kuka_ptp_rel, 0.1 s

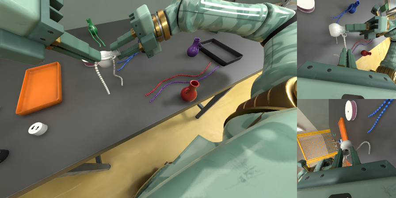R joints 121 78 -84 133 115 -35 -96, 547 -152 103, 45 80 -39, -10 -39 -92, 23. L joints 124 20 -65 111 -106 87 30, 492 -73 147, 8 -64 -76, -66 -61 44, 4. Torso joints 62. Camera 268 -45 272, 43 -35 -83, -63 -78 0

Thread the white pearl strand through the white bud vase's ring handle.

R: GRIP(0.0)
L: GRIP(0.0)
